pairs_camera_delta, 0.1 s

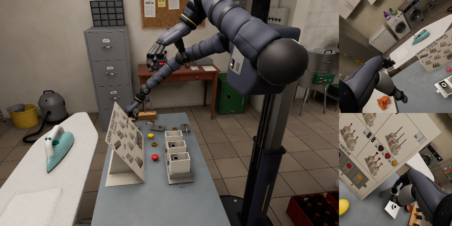R -242 50 1450, 2 89 46, -92 19 -33, 11, tips 15 28 124, 15 64 125, 7 43 71, -10 40 63, -21 39 56. L -1 -154 723, 2 89 46, 99 -7 9, 96, tips 15 12 123, 21 -106 124, 4 -106 125, -13 -107 122, -28 -104 102. Base. Camera 807, -2 -89 -46

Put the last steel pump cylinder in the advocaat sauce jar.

R: position x=+1 y=-7 z=-4 grip=-11 thumb thumb_x=+2 thumb_y=+23 thumb_z=-7 index index_x=+3 index_y=-19 index_z=-7 middle middle_x=+0 middle_y=+0 middle_z=-3 ring ring_x=+0 ring_y=+0 ring_z=-2 little little_x=+0 little_y=+0 little_z=-2 | L: position x=+0 y=+0 z=+0 | base forward=+0 left=+0 turn_left=+0.0
